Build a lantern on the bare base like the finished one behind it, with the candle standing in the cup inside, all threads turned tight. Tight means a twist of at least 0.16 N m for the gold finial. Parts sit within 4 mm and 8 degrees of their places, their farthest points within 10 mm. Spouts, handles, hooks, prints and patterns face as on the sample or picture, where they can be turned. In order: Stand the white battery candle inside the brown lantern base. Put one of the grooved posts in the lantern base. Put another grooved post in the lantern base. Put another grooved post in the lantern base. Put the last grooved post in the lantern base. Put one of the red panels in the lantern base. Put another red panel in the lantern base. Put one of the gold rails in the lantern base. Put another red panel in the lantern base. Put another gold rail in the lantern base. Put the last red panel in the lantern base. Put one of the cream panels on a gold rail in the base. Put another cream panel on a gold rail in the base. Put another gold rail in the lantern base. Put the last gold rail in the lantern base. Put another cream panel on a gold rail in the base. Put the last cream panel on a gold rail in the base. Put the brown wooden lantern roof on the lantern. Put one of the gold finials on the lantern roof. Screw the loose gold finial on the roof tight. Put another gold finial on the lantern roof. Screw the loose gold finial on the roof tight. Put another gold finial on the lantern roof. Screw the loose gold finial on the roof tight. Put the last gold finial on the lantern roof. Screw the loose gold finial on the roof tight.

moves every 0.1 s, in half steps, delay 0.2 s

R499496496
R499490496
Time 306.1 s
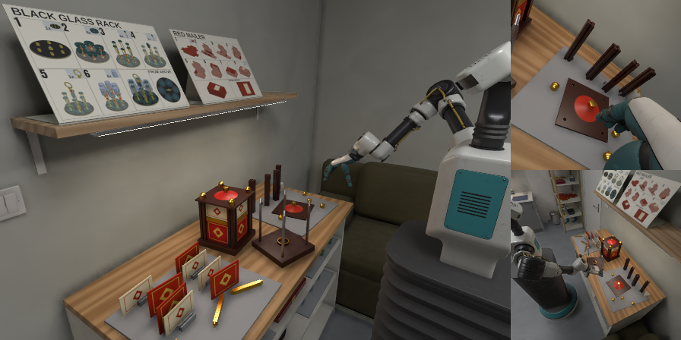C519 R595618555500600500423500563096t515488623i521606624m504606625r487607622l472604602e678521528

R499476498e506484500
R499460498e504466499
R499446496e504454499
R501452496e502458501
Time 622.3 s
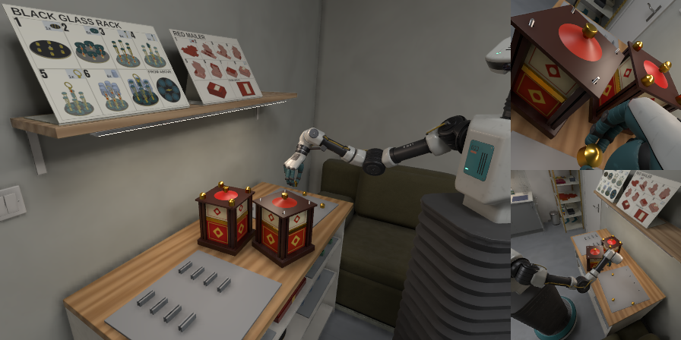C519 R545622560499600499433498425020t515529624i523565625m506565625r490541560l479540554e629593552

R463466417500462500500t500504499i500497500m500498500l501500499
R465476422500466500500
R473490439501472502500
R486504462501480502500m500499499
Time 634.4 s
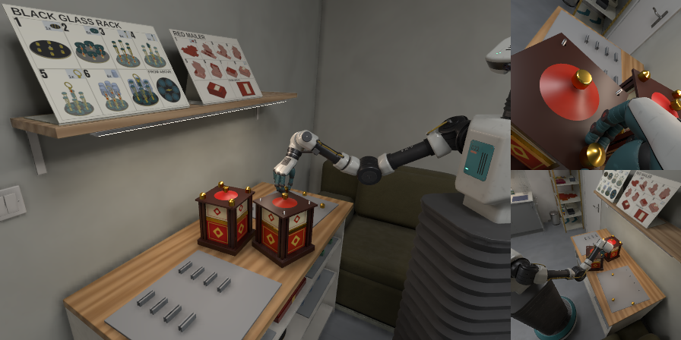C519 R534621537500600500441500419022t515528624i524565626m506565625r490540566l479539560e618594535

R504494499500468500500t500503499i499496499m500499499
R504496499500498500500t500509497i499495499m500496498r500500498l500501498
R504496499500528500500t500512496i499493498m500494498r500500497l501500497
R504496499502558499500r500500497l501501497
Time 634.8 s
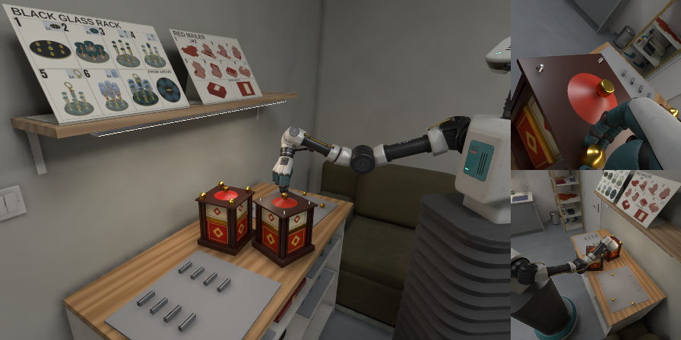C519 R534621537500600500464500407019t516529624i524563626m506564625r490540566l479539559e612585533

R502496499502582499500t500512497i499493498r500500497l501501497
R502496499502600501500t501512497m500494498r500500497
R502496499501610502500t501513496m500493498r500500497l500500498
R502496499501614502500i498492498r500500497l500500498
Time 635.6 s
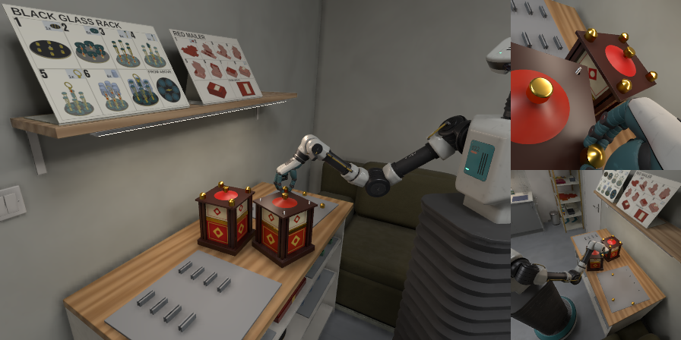C519 R534621537500600499400500507017t515530624i524562626m507564625r490541558l479540553e627610524

R502496501502616499500r499501499l500501499
R504496501502616499500
R504496501503614497500
R504496501501614498500i499493498r500501499
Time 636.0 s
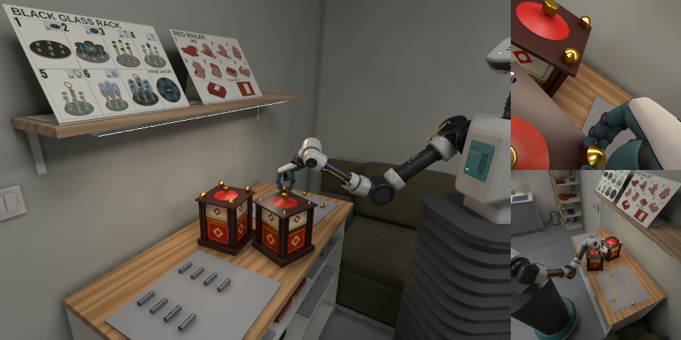C519 R534621536499600499435501576017t515530624i524562626m507564625r490542557l478542551e621608508

R506496500502610499500
R506496500502600499500
R506494500502586499500t501508498i499496499m499496499
R506494500500562500500t500502500i500499500m500499500
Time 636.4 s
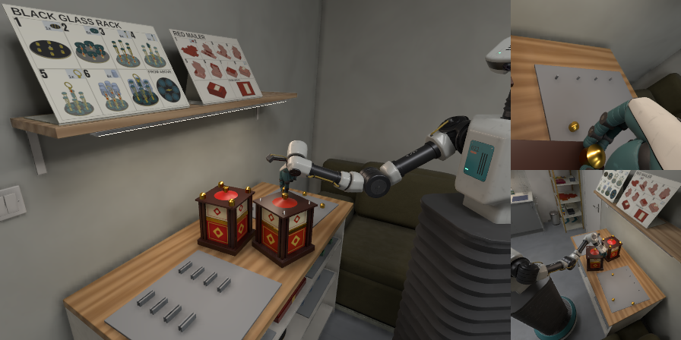C519 R533621537500600500503500600017t515530624i524561626m507563625r490543556l478542551e610593501

R508494500500538500500t500499500i500502500m500502500
Rt500497500i500504500m500504500
Rt500497500i500505500m500505500
hold
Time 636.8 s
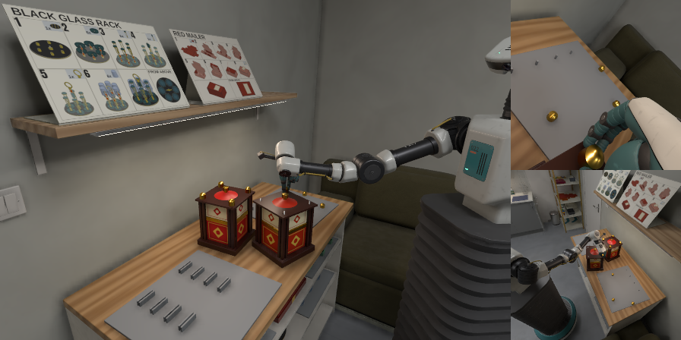C519 R534620537500600501533499594023t516526625i524563626m507565625r490543556l478542551e605583501

Rt499499499
hold
hold
R501498498t500501501i499502500r500498504l501498502
R499498498t500500501r500499504l500499503
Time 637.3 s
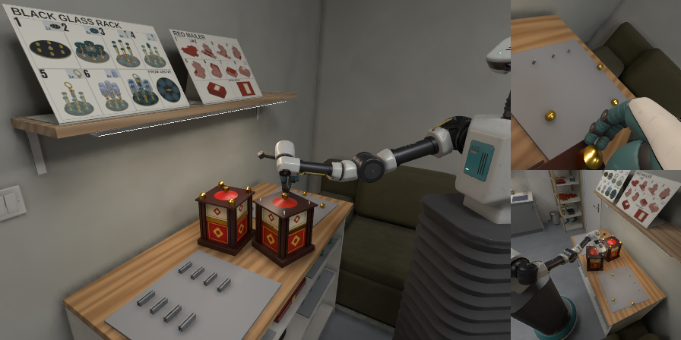C519 R534620537500600500533500594028t515525624i524567626m507569625r490543556l478542551e605582501

Rr500500505l501498506
Rr500499505
Rr500499505l500500503
Rr500499503l500500502
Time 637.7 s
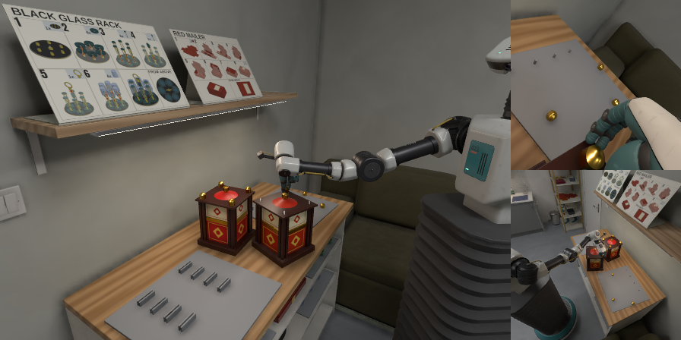C519 R534621537500600500533500594029t515525625i523569626m507569625r490541562l479539557e605582501

Rr500500502l500500502
R503496497500492500500
R503496497500478500500r500500501
R503496497500454500500
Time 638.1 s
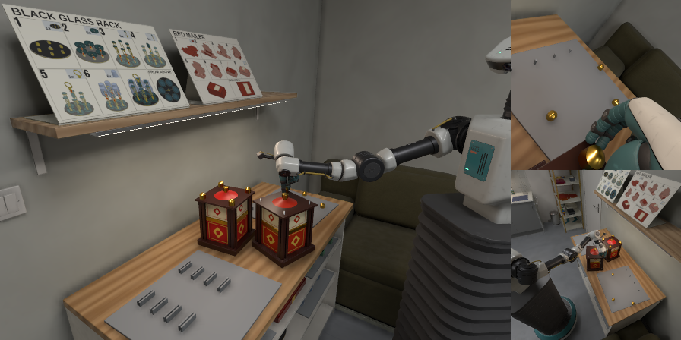C519 R534621537500600500531500595029t515524625i523569626m507569625r490540566l478539559e605582501

R503496497500434500500
R504496499500412500500
R504496499500398500500
R504496499500390500500
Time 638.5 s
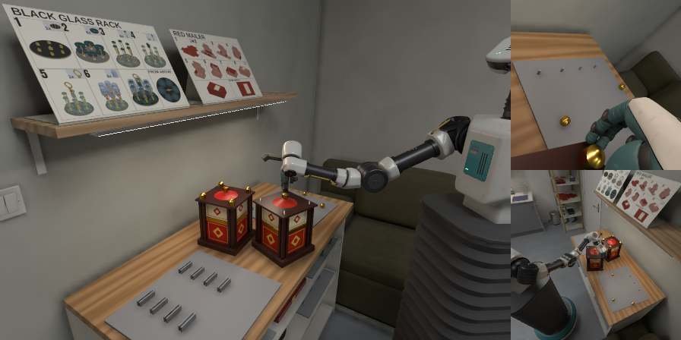C519 R534621537500600500490500599029t515524625i523569626m507569625r490540566l478539559e612597502

R502496499500388500500
R501496498501386502500
R501496498501386502500
R503496497500386500500
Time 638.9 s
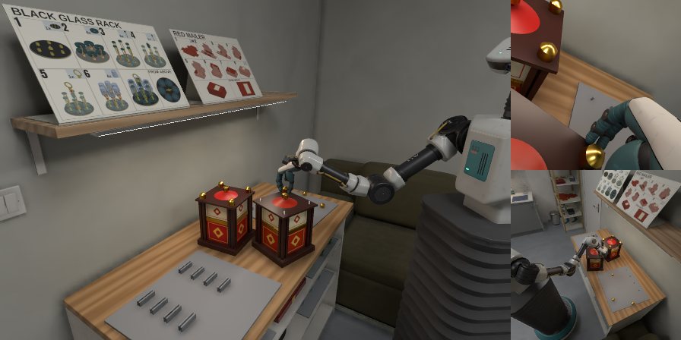C519 R534621537500600500424500565029t515524625i523569626m507569625r490540566l478539559e623609510

R501496498500386500500
R501496498498384501500
R503496497498386499500
R504496499498386499500
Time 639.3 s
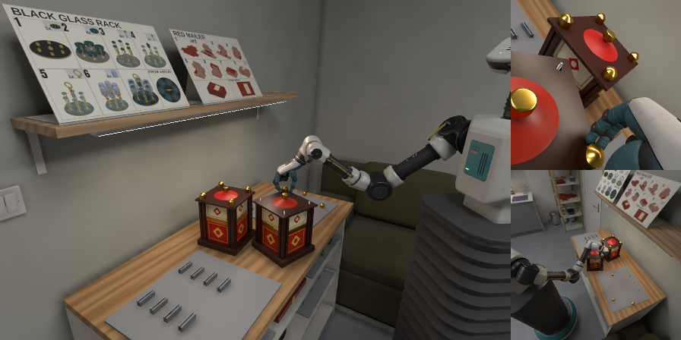C519 R534621537500600501400500492029t515524625i523569626m507569625r490540566l478539559e627609527

R502496499498388499500t500503500i500496500m500498500
R502496499498394501500t500506500i500493500m500495500
R504496499498406501500
R503496497498424501500t500505500i500494500m500495500
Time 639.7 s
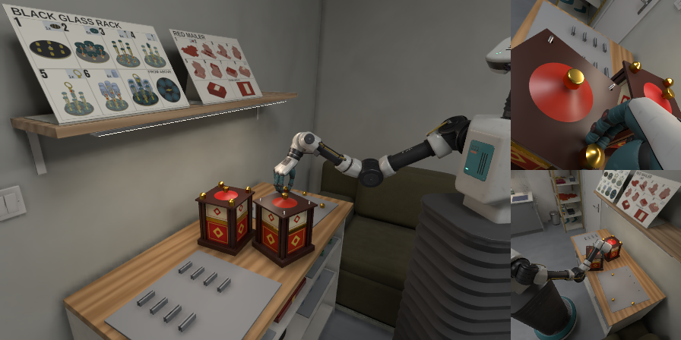C519 R533621537500600501433501426024t515527625i523566626m507567625r490540566l478539559e620596535

R505496497500448500500t500501500i500497499m500499500
R506496498500478500500t500507498i500495498m500498499r500500499
R504496499500506500500t500513496i499494498m499496498r500500497l500500497
R504496499500536500500t500516495i499493498m499494497l501500497
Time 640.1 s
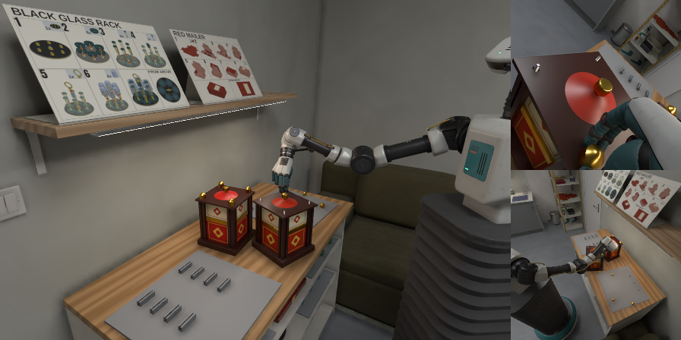C519 R534621537500600500465500406019t516529625i524563626m507564625r490540566l478539559e612585533

R504496499502562499500r500500497
R501496498502584499500t501514496i498491498m500493498r500500497l501501498
R501496498500602500500l501500498
R501496498501610502500t503514496r500500497l500500498
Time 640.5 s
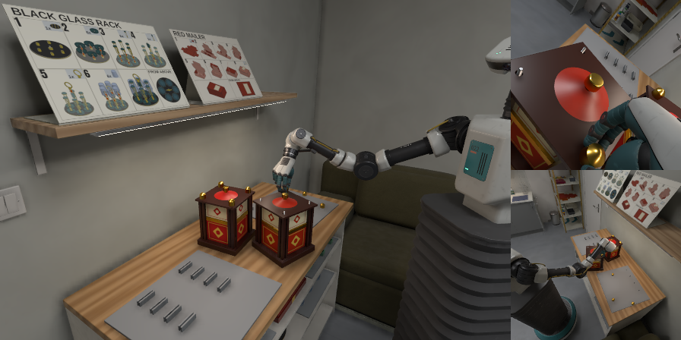C519 R534621537501600500434501425017t514531624i524563626m506564625r490540562l479540556e620596535

R501496498501612502500m500493497l500500498
R501496498500614500500r500501497l500500498
R501496498500616500500
R502496499502614499500r500501498l500501498
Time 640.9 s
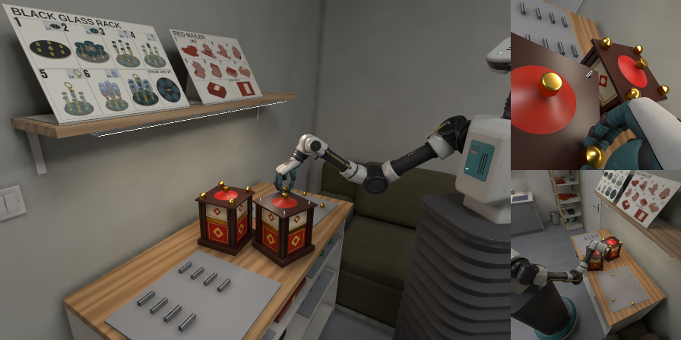C519 R534621537500600499400500492017t515530624i524562626m506563625r490540559l479540553e627609527

R502496499502614499500
R502496499501614498500
R502496499501614498500r499501499l500501499
R502496499501614498500
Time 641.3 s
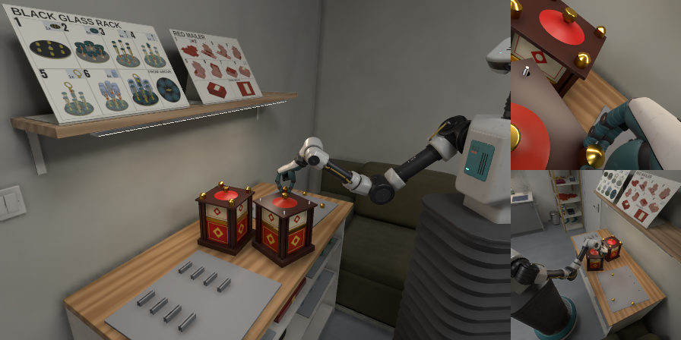C519 R534621537499600499423500564017t515530624i524562626m506563625r490541557l478541551e623609511

R502496499501614498500
R502496499502608499500m500494498r500502499
R504496499502598499500
R504496499502580499500t502509498i499496499m500497499r500501500
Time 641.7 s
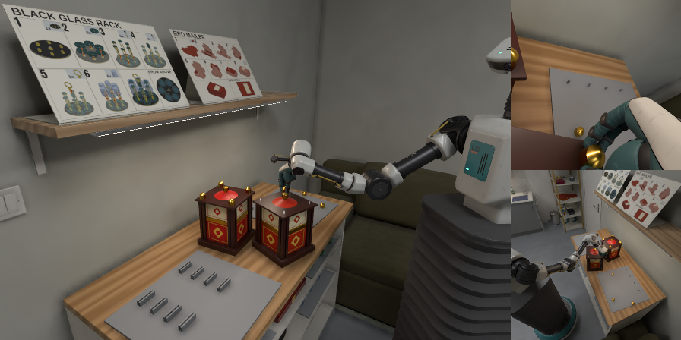C519 R533621537500600499489501599017t514530624i524561626m506563625r490542556l478542551e613597502

R504496499500556500500t501501500i500499500m500499500r500499500
R504494499500528500500t500498500i500502500m500502500
R506496498500500500500t501496500i500504500m500504500r500499500
R504496499500470500500t501495499i500509499m500506499r500499502l500499501
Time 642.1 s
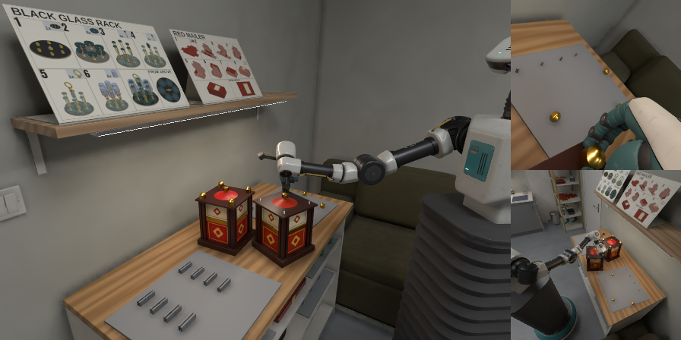C519 R533621537500600500530500595020t513528625i524562626m506564626r490542556l478542551e605583501

R503498497500442500500m500504500r500499504l500499504
R503496497500420500500t501499500i500503500r500497504l501498506
R503496497500402500500r500499506
R502496499500390500500l500500503
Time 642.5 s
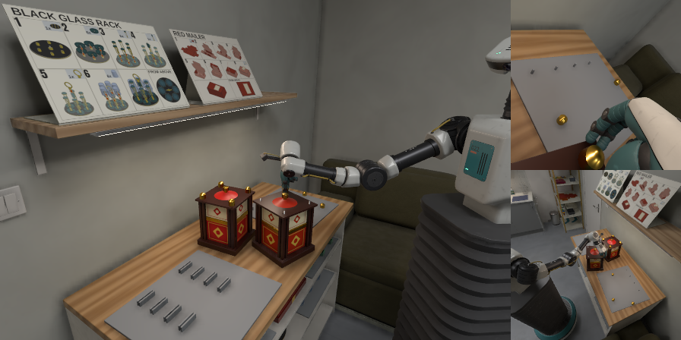C519 R534621537500600500497500600031t514523624i524570625m506569625r490540560l478540554e611595502

R502498499500386500500t500501500r500501503l500500502
R502496499500386500500r500500502l500500502
R503496497500386500500r500500502
R503496497500386500500r500500502
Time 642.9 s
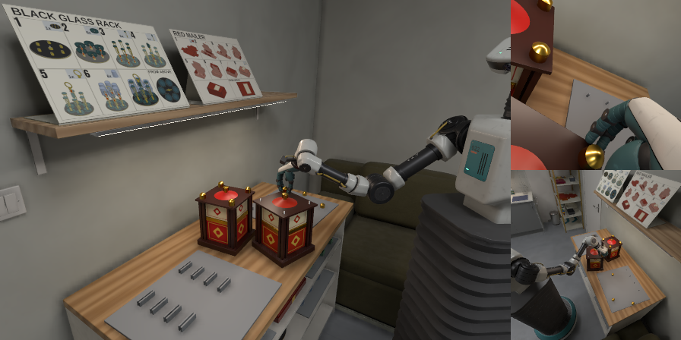C519 R534621537501600500429501570030t515524624i524569626m506569625r490540564l478540558e622608509

R503496497500386500500
R501496498498386501500l501499501
R501496498498386501500
R502496499498386501500
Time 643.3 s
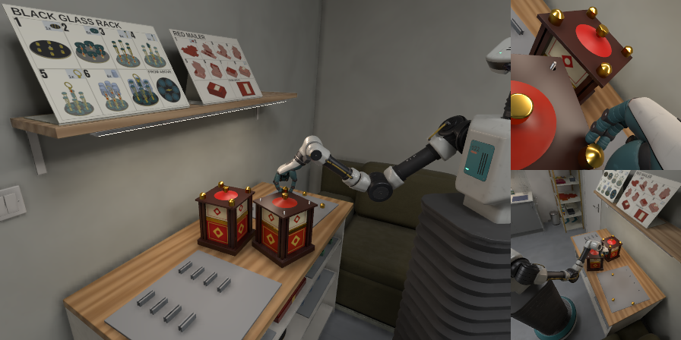C519 R534621537501600501400501501029t515525624i524569626m506569625r490540566l479539559e627609525

R504496499498386499500
R504496499498390499500t500505500i500493500m500495500
R501496498498400499500
R501496498498416501500t500505500i500493500m500495500
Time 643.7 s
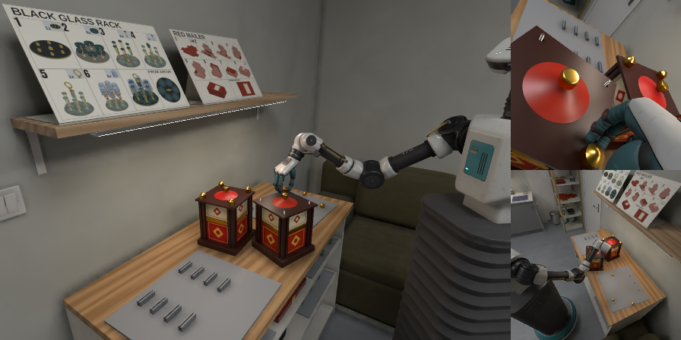C519 R534621537500600501428501431027t515526624i524568626m506568625r490540566l479539560e621598535

R503496497498438501500t500502500i500498499m500495500
R506496498500460500500t500503499i499496499m500499499
Rt501509497i499494498m500498498r500500498l500501498
Rt501514496i499491498m500496498r500500497l500500497
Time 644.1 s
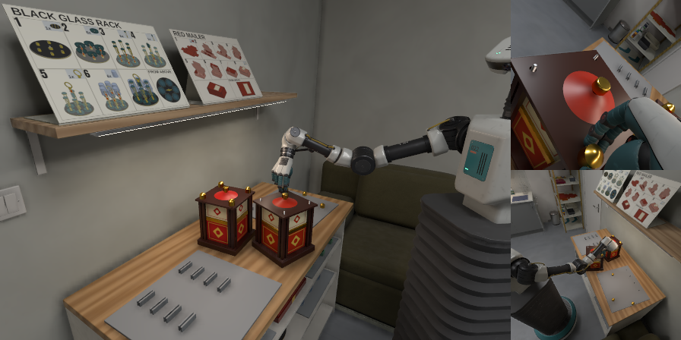C519 R533621537500600500466500406019t515528625i524564626m506562625r490540566l479539560e611584532

Ri499490497m500495498r500500497l501500497
R505494497500500500500m500495498r500500497l501500497
Ri498490497m500495498r500500497
R503494497500508500500r500500497l500500498
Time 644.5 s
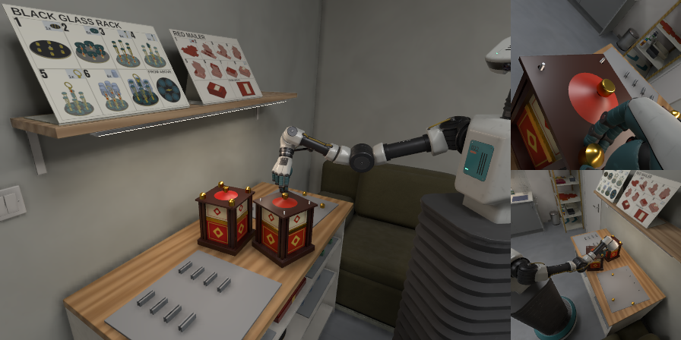C519 R533621537500600500468500405017t515530624i525563626m506562624r490540562l479539556e611583532

R503494497501520502500r500500497l500500498
R504494499501542502500
R504496499500566500500t502513496r500501497l500501498
R504496499500588500500
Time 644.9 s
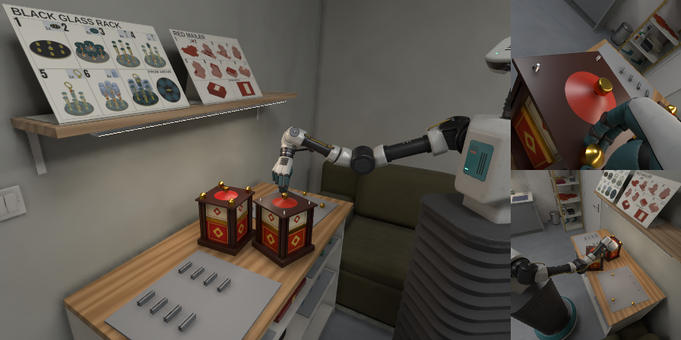C519 R534621537500600500455500410017t514530624i524563626m506562624r490540559l479539554e614589534

R503496497502602499500
R503496497500610500500r499501499l500501499
R501496498500612500500
R501496498500614500500
